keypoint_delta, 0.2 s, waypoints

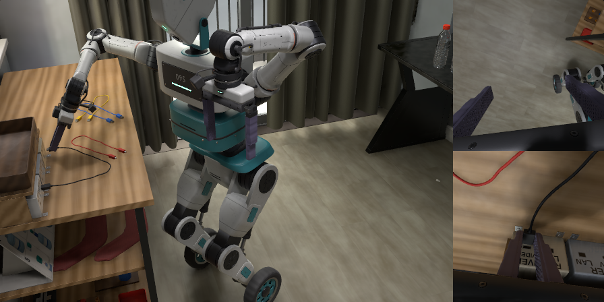R -701 939 1611, -48 87 -13, 26 0 -96, 20. L -16 630 1057, 0 100 0, -71 0 71, 128. Base. Camera 991, -2 52 85, 100 4 0

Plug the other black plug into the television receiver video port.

R490500496505500481494500519 L499500500 B500500500
